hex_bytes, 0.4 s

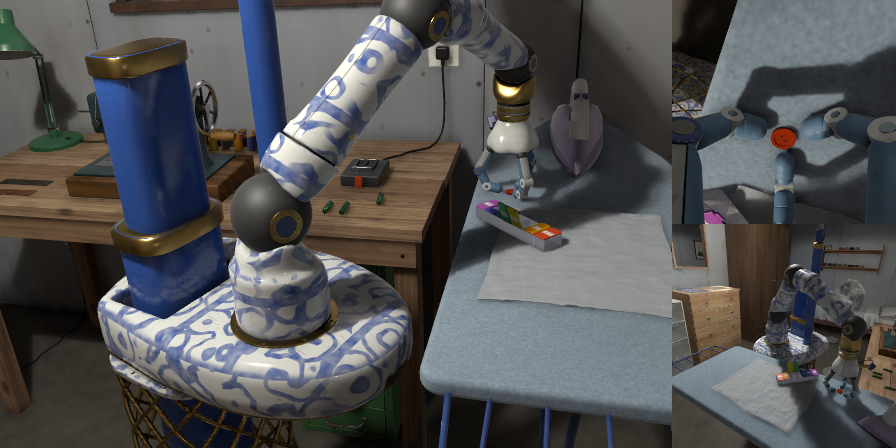R 294 537 1224, 1 100 1, 95 -1 -31, 33, tips 0 -24 132, 21 12 132, -21 12 132. Camera 1416, -3 43 90, 100 8 0

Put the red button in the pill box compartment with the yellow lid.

800800800800800800D658008478007D27D57FB82E7E47FA
